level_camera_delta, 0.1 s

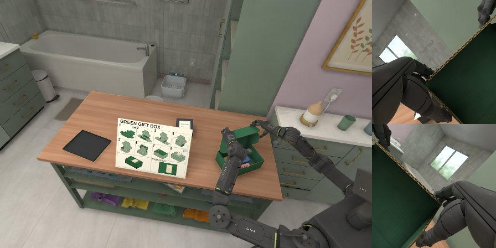R 485 857 848, -37 86 37, -54 -52 66, 74, tips 11 -2 105, 18 86 105, 3 84 105, -10 82 102, -23 82 89. L 304 856 773, 0 86 52, 9 51 -85, 72, tips 11 1 105, 18 -84 106, 4 -84 105, -10 -81 102, -23 -81 89. Base. Camera 1074, 5 70 71, 100 -8 0

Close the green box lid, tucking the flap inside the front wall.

R502508493499506502481t502506500i500495501m500498500r500499500l500500500 L504509495501494498482t501494501i500503501m500501500r500500500l500500500 B500500500
